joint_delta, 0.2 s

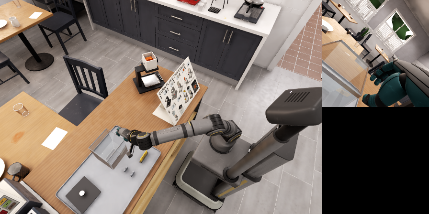R joints -61 34 -17 67 -43 54 74, 525 366 1130, 29 -4 -96, 95 -11 29, 30, tips 13 17 104, 20 60 105, 5 60 105. Torso joints 576. Base. Camera 147 608 1991, 30 -49 -82, -84 -54 2

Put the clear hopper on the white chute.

R500496499504499499501500t500501500i500500500m500499500 B499542501
